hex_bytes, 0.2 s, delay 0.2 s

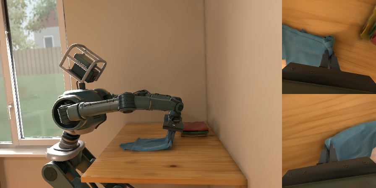R 142 402 1154, -19 98 11, -97 -20 13, 6. L 160 405 1295, -22 97 -5, 97 21 -15, 7. Base. Camera 451, -1 11 99, 100 6 0

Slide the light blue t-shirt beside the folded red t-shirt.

8067C784A7D97F97E6F2080084382F8387F7819F45800800800
